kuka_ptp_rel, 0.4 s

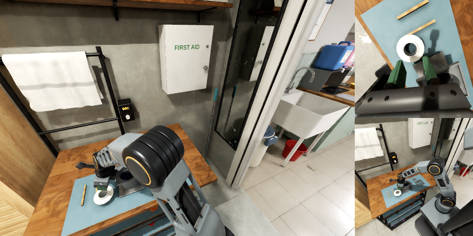R joints -28 25 107 16 32 127, 486 255 140, 19 27 -94, 92 -39 8, 39. Torso joints 530. Base. Camera 18 125 728, 73 -40 -55, -48 -88 0

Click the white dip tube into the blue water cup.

PTP_REL {A1 -1.14, A2 1.51, A3 4.48, A4 15.59, A5 -10.79, A6 -10.74}
GRIP(61.8)
